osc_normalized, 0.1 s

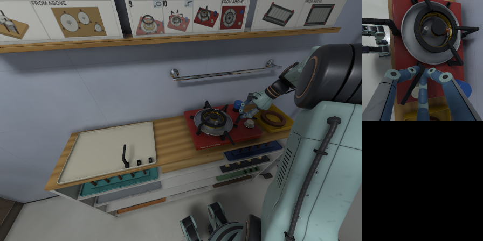R 379 -306 146, 27 36 -89, 77 -64 -2, 1, tips 0 -14 146, 3 4 145, -5 4 144. Base. Head -23 45. Camera 58 178 584, 65 -27 -71, -39 -92 0

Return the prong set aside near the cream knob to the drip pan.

[0.061, 0.075, 0.056, -0.032, -0.010, 0.000, 0.98, 0.000, 0.000, 0.000, 0.000, 0.000, 0.000, 0.000, 0.000, 0.000, 0.000, 0.000, 0.000, 0.000, 0.000]
